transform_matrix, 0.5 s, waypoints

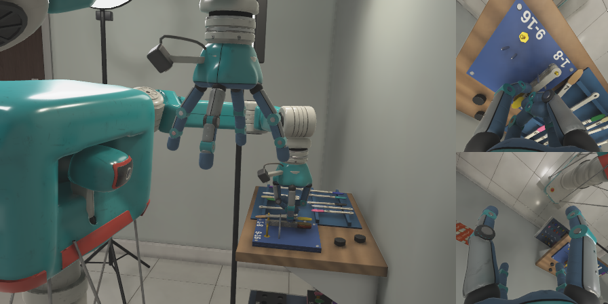R 405 -141 257, 0 0 -100, 0 100 0, 126, tips 0 -73 123, 72 0 123, 0 72 123, -72 0 123. L 447 236 34, 0 0 -100, -99 -14 -1, 0, tips 0 -12 105, 10 0 122, 0 16 78, -10 0 122. Base. Camera 546 -604 355, -28 94 -21, 96 29 3
right matrix: -1.000 0.000 -0.003 0.405 0.000 1.000 0.000 -0.141 0.003 0.000 -1.000 0.257; gripper: 0.126; thumb: 0.000 -0.073 0.123; index: 0.072 0.000 0.123; middle: 0.000 0.072 0.123; ring: -0.072 0.000 0.123
left matrix: 0.140 -0.990 0.005 0.447 -0.990 -0.140 0.004 0.236 -0.003 -0.005 -1.000 0.034; gripper: 0.000; thumb: 0.000 -0.012 0.105; index: 0.010 0.000 0.122; middle: 0.000 0.016 0.078; ring: -0.010 0.000 0.122
base: 0.000 0.000 0.000

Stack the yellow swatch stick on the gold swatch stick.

right matrix: -1.000 0.000 -0.001 0.405 0.000 1.000 0.000 -0.141 0.001 0.000 -1.000 0.257
left matrix: 0.140 -0.990 0.005 0.447 -0.990 -0.140 0.004 0.236 -0.003 -0.006 -1.000 0.026; thumb: 0.000 -0.014 0.104; index: 0.012 0.000 0.121; middle: 0.000 0.017 0.079; ring: -0.012 0.000 0.121
base: 0.000 0.000 -0.001
